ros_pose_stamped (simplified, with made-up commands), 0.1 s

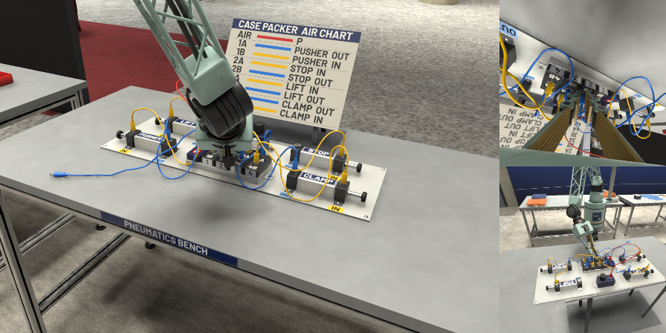R 974 -296 74, 68 32 -66, -42 91 0, 12. Camera 128 -725 567, 80 34 -49, 41 -91 3
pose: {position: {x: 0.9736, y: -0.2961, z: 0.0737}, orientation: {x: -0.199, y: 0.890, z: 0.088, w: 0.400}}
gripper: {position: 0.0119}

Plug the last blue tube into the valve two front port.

pose: {position: {x: 0.9744, y: -0.2968, z: 0.0753}, orientation: {x: -0.198, y: 0.895, z: 0.085, w: 0.391}}
gripper: {position: 0.0001}
